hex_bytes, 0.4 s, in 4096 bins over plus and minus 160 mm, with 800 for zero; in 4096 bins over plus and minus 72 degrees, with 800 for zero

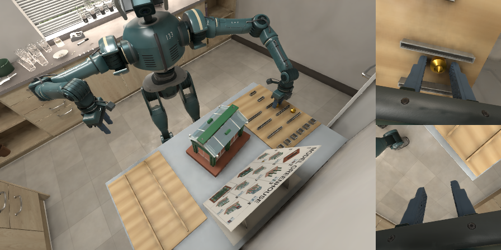R -412 549 416, 0 100 0, 9 0 -100, 40. L 417 814 681, 0 100 0, 82 0 57, 37. Base. Camera 1641, -11 81 58, 99 13 0

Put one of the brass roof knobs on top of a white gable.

800800800800800800A2980080581C800800800FAA800800800
